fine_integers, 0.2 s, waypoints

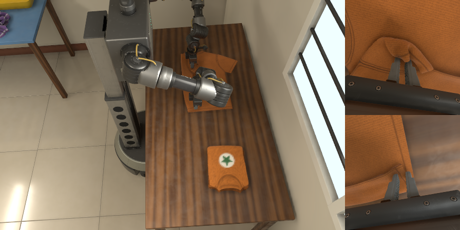R 350 -126 29, -5 0 -100, 0 -100 0, 16. L 359 205 20, 0 0 -100, 0 -100 0, 12. Base. Camera 224 -1057 1427, -1 53 -85, 100 -5 -4
34953,-12555,2858,-31357,-13,765,1579,35881,20532,2007,31389,41,-42,1217,0,0,0

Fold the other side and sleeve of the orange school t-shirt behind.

35830,-12511,2681,-31351,-12,806,1579,36952,20587,2000,31388,39,-41,1217,-45,0,0
